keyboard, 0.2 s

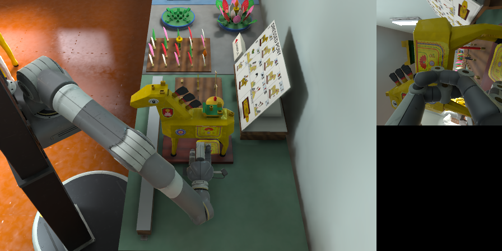R 36 1115 840, 2 -25 97, 0 97 25, 73, tips 0 32 136, 30 -25 119, 0 128 153, -30 122 160. Base. Camera 1266, -1 78 63, 100 1 0

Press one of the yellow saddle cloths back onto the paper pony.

> x15
